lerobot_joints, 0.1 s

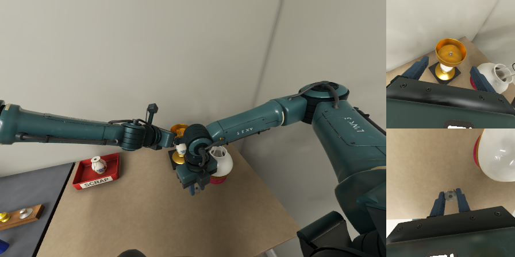R joints 95 42 -107 124 -95 77 -106, 353 -138 103, 0 -1 -100, 15 -99 1, 27. L joints 109 8 -126 94 35 -21 -90, 547 -117 185, 54 -62 -57, -75 -66 0, 101. Torso joints 341. Base. Camera 111 -32 535, 76 -29 -59, -36 -93 0
{"right_j1.pos": 95.4, "right_j2.pos": 42.0, "right_j3.pos": -107.4, "right_j4.pos": 124.2, "right_j5.pos": -94.7, "right_j6.pos": 76.8, "right_j7.pos": -106.2, "right_grip.pos": 24, "left_j1.pos": 109.4, "left_j2.pos": 7.5, "left_j3.pos": -125.6, "left_j4.pos": 93.7, "left_j5.pos": 34.6, "left_j6.pos": -21.1, "left_j7.pos": -90.1, "left_grip.pos": 92, "t1.pos": 341.1, "forward.pos": 0.0, "left.pos": 0.0, "turn_left.pos": 0.0}

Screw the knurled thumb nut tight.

{"right_j1.pos": 101.5, "right_j2.pos": 42.3, "right_j3.pos": -104.1, "right_j4.pos": 121.7, "right_j5.pos": -86.3, "right_j6.pos": 80.6, "right_j7.pos": -111.8, "right_grip.pos": 15, "left_j1.pos": 104.3, "left_j2.pos": 7.7, "left_j3.pos": -123.8, "left_j4.pos": 94.7, "left_j5.pos": 30.9, "left_j6.pos": -28.4, "left_j7.pos": -87.2, "left_grip.pos": 55, "t1.pos": 336.9, "forward.pos": 0.0, "left.pos": 0.0, "turn_left.pos": 0.0}
